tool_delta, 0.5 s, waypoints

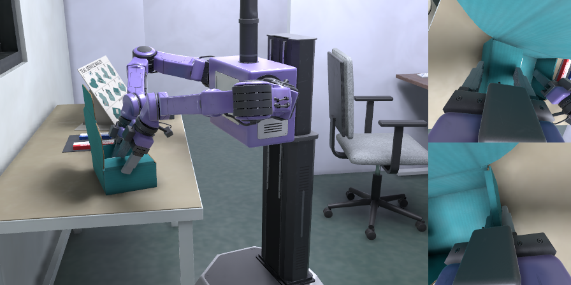R -355 562 1556, -40 90 -15, -38 -1 93, 13. L -276 494 1353, -54 83 13, -34 -36 87, 67. Base. Camera 585, 0 31 95, 100 2 0

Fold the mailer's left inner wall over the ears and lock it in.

R499500506497503500494 L497501507506499503500 B500500500
